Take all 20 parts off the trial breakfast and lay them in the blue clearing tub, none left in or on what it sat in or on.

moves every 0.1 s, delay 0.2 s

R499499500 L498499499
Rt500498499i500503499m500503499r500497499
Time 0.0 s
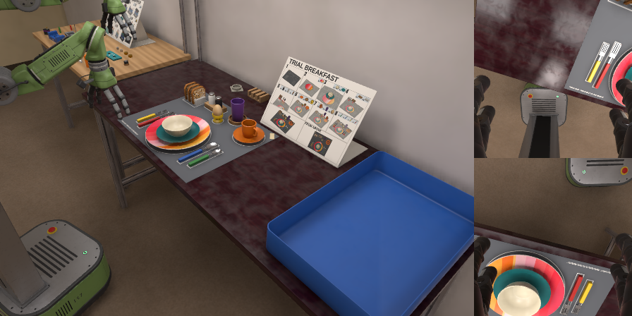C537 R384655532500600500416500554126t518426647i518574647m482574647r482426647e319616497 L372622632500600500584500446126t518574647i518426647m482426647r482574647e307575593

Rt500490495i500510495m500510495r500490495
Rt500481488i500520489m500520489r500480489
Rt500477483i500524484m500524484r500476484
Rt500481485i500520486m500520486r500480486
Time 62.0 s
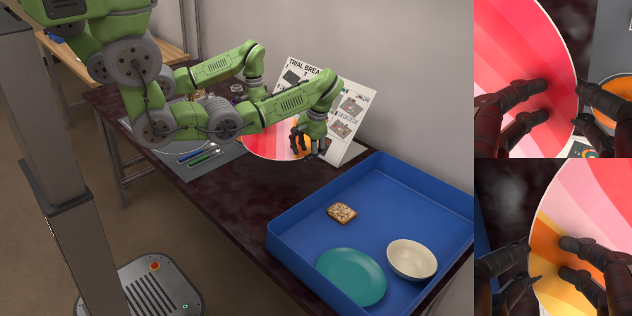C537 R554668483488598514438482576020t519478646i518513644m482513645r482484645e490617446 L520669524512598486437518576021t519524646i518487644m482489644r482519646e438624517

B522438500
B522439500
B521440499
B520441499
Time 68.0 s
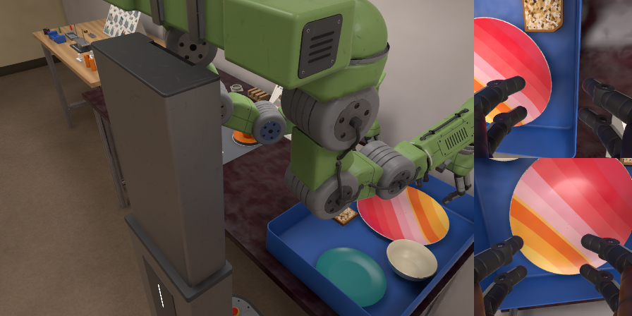C537 R636666442495600507437491577059t519462646i518537647m482538647r482462647e573617398 L592667477509599489442514581059t518538647i518463647m482463646r482537647e517628464

R486496527497500497500 L452500519503505504500
R491497517498500498500e499500512 L452501519504506504500
R495498508 L452501519504506503500
L452501519504506503500
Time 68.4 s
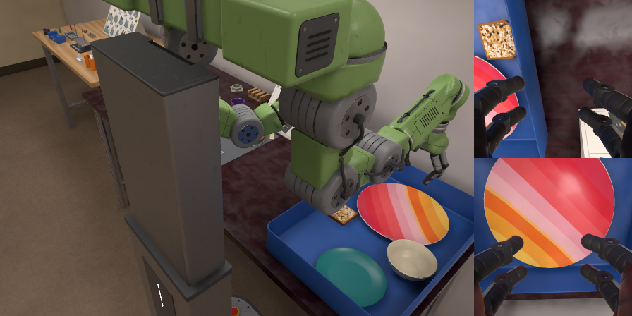C537 R629664456500600499437501577059t519462646i518538647m482538647r482462647e570615407 L571667486505600493449508585060t518538647i518462647m482462646r482538647e501631464

L455501518503506503500
L459500516503505503500
L469500512503503503500
L479501508502502502500
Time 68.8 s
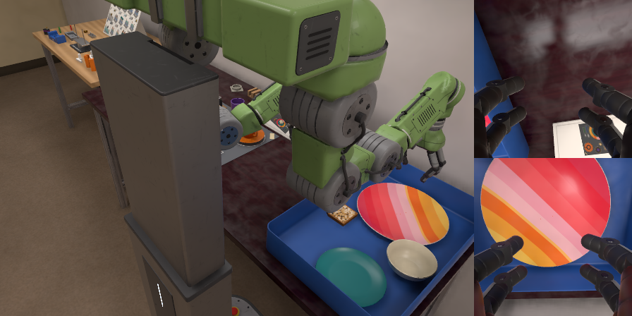C537 R628664458501600499437501577059t519462646i518538647m482538647r482462647e570615408 L551667494502600498456503590060t518538647i518462647m482462646r482538647e487631461

L489501504
Le498488499
Le500487499
Le500490500
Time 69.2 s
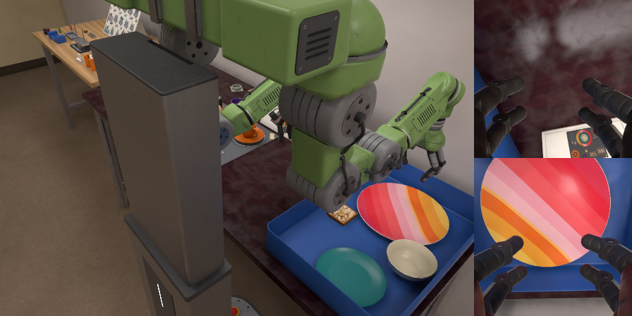C537 R628664458501600499437501577059t519462646i518538647m482538647r482462647e570615408 L543667497501600500459500591060t518538647i518462647m482462646r482538647e480630459

hold
Le500491500
Le500491500
Le500491500
B500501500
B500506502
B499513503
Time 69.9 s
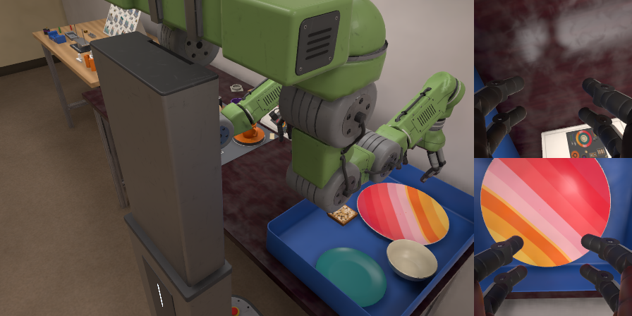C537 R628664458501600499437501577059t519462646i518538647m482538647r482462647e570615408 L543668497500600500459500591060t518538647i518462647m482462646r482538647e480629459

B498519505
B497525507
B497531508
B497537509
